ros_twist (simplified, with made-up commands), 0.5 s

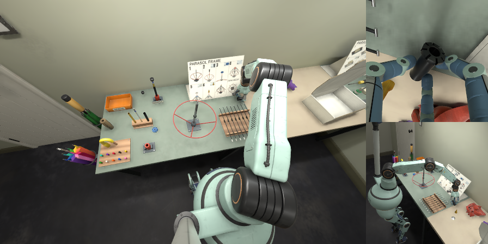R 547 -361 19, -6 -26 -96, 98 -18 -1, 27, tips 0 -26 147, 18 10 147, -15 9 147. Base. Camera 34 199 774, 45 -8 -89, -18 -98 0

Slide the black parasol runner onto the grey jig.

twist: {linear: {x: -0.001, y: 0.001, z: -0.001}, angular: {x: 0.00, y: 0.00, z: 0.00}}
gripper: {position: 0.003}
thumb: {thumb_x: 0.000, thumb_y: 0.019, thumb_z: -0.007}
index: {index_x: -0.027, index_y: -0.016, index_z: -0.012}
middle: {middle_x: 0.021, middle_y: -0.013, middle_z: -0.012}
cmd_vel: {linear: {x: 0.000, y: 0.000}, angular: {z: 0.000}}
